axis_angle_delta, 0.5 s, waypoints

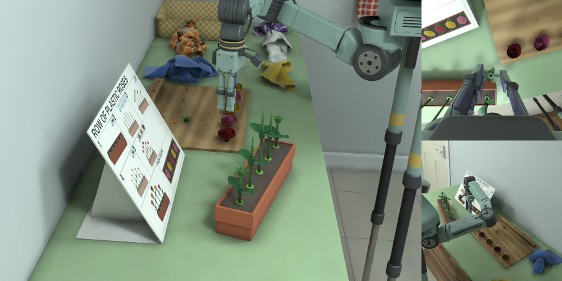R 639 187 170, 1 0 -100, -32 -95 0, 33. Base. Camera 603 1711 806, 5 -89 -44, -100 -7 3

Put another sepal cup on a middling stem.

position: -8.6 9.6 5.8; rotation: -0.10 0.31 0.95 1.4; gripper: 0.0
base: 0.0 0.0 0.0
